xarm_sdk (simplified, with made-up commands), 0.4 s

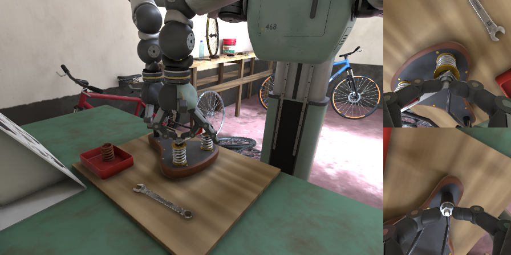R 459 -270 85, 1 0 -100, -88 -47 -1, 13, tips 0 -17 129, 23 100 132, 0 13 130, -23 102 130. L 528 -102 117, -1 -2 -100, 72 -70 1, 7, tips 0 12 128, 23 -93 137, 0 -13 130, -23 -96 135. Base. Camera 891 248 368, -70 -59 -40, -65 76 0
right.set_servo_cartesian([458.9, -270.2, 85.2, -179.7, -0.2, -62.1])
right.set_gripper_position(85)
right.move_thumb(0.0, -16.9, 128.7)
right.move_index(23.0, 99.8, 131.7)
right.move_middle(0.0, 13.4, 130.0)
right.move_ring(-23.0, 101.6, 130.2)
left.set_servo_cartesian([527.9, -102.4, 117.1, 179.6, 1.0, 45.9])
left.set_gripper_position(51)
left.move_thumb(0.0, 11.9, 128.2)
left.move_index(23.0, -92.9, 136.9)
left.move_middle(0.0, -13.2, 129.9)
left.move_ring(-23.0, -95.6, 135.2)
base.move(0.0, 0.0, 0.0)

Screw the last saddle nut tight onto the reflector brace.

right.set_servo_cartesian([459.1, -270.5, 85.7, -179.9, -0.5, -59.2])
right.set_gripper_position(0)
right.move_thumb(0.0, -10.7, 129.2)
right.move_index(23.0, 102.8, 128.7)
right.move_middle(0.0, 10.6, 130.7)
right.move_ring(-23.0, 102.3, 129.3)
left.set_servo_cartesian([528.2, -102.5, 116.7, 179.6, 1.0, 45.9])
left.set_gripper_position(0)
left.move_thumb(0.0, 10.4, 127.2)
left.move_index(23.0, -91.6, 137.8)
left.move_middle(0.0, -10.0, 128.6)
left.move_ring(-23.0, -95.0, 134.8)
base.move(0.1, 0.1, 0.0)
